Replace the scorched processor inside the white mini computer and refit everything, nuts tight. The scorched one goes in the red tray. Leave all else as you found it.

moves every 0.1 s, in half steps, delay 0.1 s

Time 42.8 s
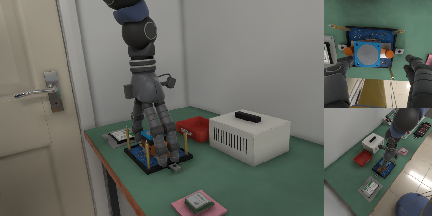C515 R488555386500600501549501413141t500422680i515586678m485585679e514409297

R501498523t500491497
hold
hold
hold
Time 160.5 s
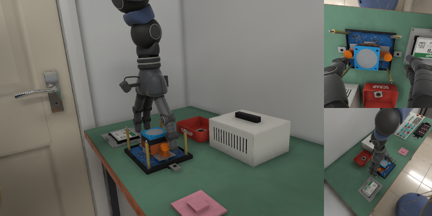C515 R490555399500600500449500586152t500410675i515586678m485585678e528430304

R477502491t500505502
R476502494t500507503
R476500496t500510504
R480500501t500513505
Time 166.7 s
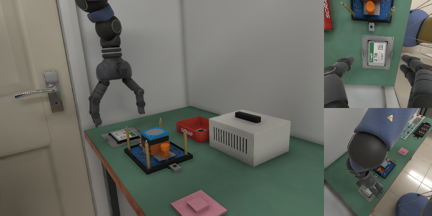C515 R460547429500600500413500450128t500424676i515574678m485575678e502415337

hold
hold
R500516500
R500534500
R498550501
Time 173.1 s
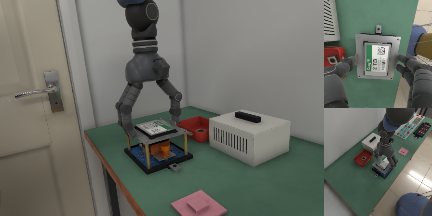C515 R489545391500600500413500451110t500429676i515562678m485562678e517412295

R498498501t500499500i500501500m500501500
Rt500498500i500502500m500502500
R498496501t500497500i500503500m500503500
R497492500t500496500i500504500m500504500
R501482502t500491500i500513500m500513500
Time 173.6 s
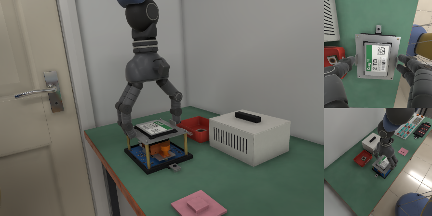C515 R489545391500600500413500451116t500426676i515564678m485564678e517412295

R511472501t500490501i500518500m500518500
R537464500t500492500e492486475
R564460501t500496500e494488471
R583466503t500499500e501496473
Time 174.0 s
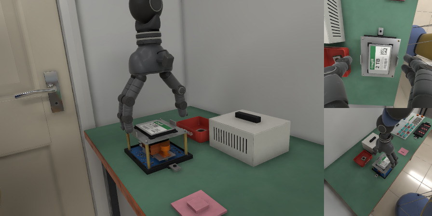C515 R493540391500600500413500450143t500416677i515581678m485581678e516409291

R593478503e505502481
R595486501e505506488
R593490503e508508494
R593492503e509510498
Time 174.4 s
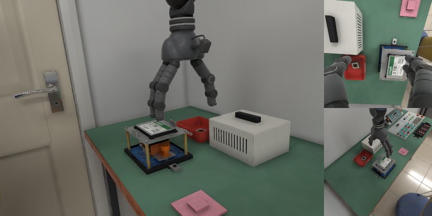C515 R514535392499600500413499450146t500414677i515583678m485583678e516409287

R595492501e510510502
R595494501e509510508
R593496503e510512512
R579504501e512516514
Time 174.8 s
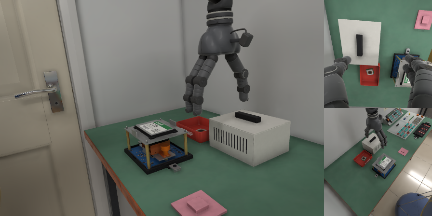C515 R536533392499600500413499450146t500414677i515583678m485583678e518411287

R561510501e512518514
R534510503e509514511
R507506502e505508506
hold
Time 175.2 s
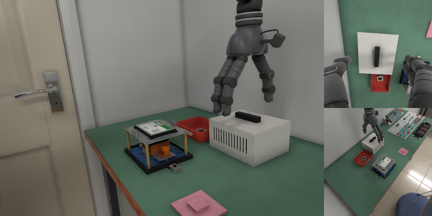C515 R550535392499600500413499450146t500414677i515583678m485583678e520414289

hold
hold
hold
hold
hold
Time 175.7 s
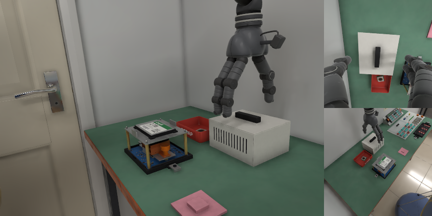C515 R550536392500600500413500450146t500414677i515583678m485583678e520414289

R497496503
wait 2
R496498501
hold
R498500501
R498516501
R498534501
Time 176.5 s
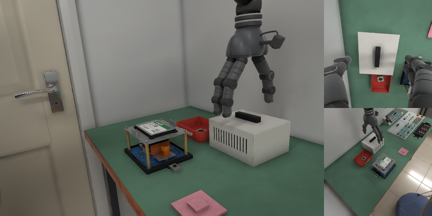C515 R550536392500600500413500450146t500414677i515583678m485583678e520414290

R498548501
R498554501
R497546500
R497528500e511518507
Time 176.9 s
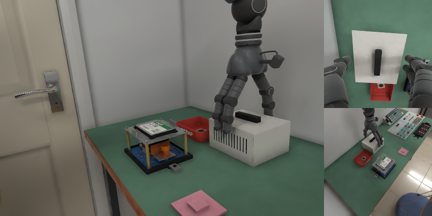C515 R550548392500600500413500450146t500414677i515583678m485583678e524420291

R496516501e507510505
R496506501
hold
hold
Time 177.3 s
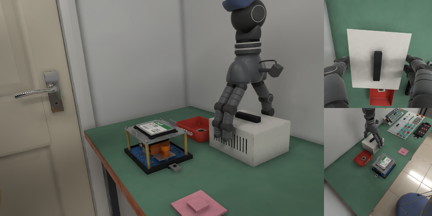C515 R550551392500600500413500450146t500414677i515583678m485583678e525422292

R498498501
hold
Rt500506500i500496500m500496500
Ri500495500m500495500
Rt500505500i500495500m500495500
Rt500502500i500495500m500495500
